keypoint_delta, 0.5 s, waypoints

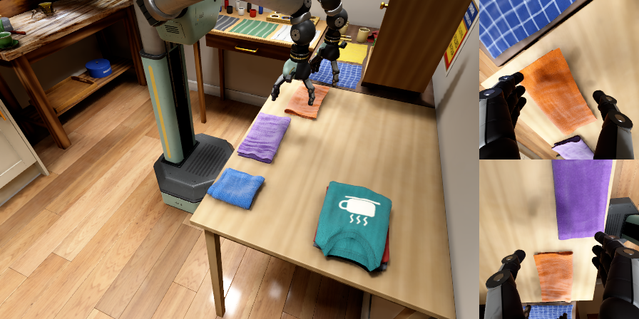R 196 579 918, 0 100 0, -93 0 38, 110, tips 0 -66 146, 23 63 147, 0 62 147, -23 64 147. L 361 615 1144, -1 100 0, 51 1 -86, 112, tips 0 66 145, 23 -63 147, 0 -63 147, -23 -64 147. Base. Camera 1508, 0 70 72, 100 -1 0

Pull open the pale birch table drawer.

R493500495476497510536503486t500513499i500479500m500479500r500480500 L480505486460499515540501481t500487500i500521500m500520500r500519499 B500499500
